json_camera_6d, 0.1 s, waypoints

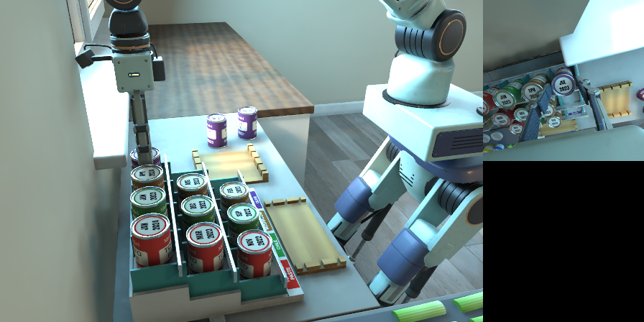R -184 -27 773, 0 88 47, -23 -46 86, 60. Base. Camera 1299, 0 -88 -48
{"arm": {"position": [-0.184, -0.027, 0.773], "rotation": [-0.972, 0.114, -0.204, -0.233, -0.459, 0.857], "gripper": 0.060}, "base": [0.000, 0.000, 0.000]}

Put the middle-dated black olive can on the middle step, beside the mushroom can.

{"arm": {"position": [-0.183, -0.043, 0.765], "rotation": [-0.974, 0.111, -0.195, -0.224, -0.466, 0.856], "gripper": 0.060}, "base": [0.000, 0.000, 0.000]}
